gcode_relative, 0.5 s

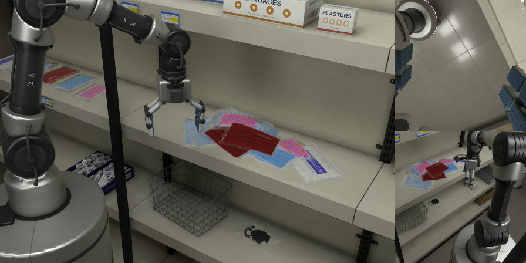R 116 -372 639, 0 0 -100, 0 -100 0, 120. Camera -992 -227 1270, 85 -16 -49, -18 -98 0

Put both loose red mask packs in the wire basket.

G91 G1 X0.0 Y0.1 Z-42.6
